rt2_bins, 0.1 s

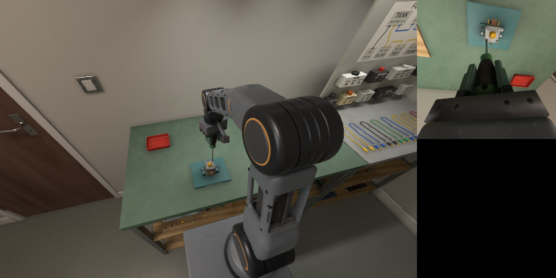R 449 11 233, 0 0 -100, -30 95 0, 31. Base. Head -15 47. Camera 17 146 715, 66 -18 -73, -26 -97 0

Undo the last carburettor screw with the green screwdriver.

0 128 128 128 128 127 171 192 128 128 128 128 128
